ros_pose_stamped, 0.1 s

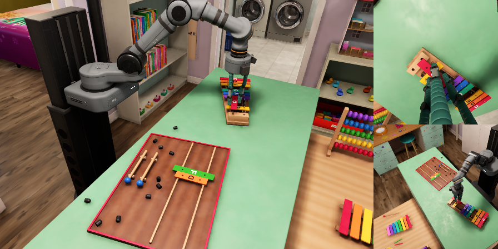R 603 230 83, 1 1 -100, -96 -27 -1, 38. Base. Camera 877 -764 665, -36 73 -58, 89 46 2
pose: {position: {x: 0.6028, y: 0.2296, z: 0.0832}, orientation: {x: -0.797, y: 0.604, z: -0.002, w: 0.006}}
gripper: {position: 0.0375}
base: {forward: 0.0000, left: 0.0000, turn_left: 0.000}

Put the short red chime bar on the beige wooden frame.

pose: {position: {x: 0.5996, y: 0.2797, z: 0.0832}, orientation: {x: -0.747, y: 0.665, z: 0.001, w: 0.007}}
gripper: {position: 0.0306}
base: {forward: 0.0000, left: 0.0001, turn_left: 0.000}
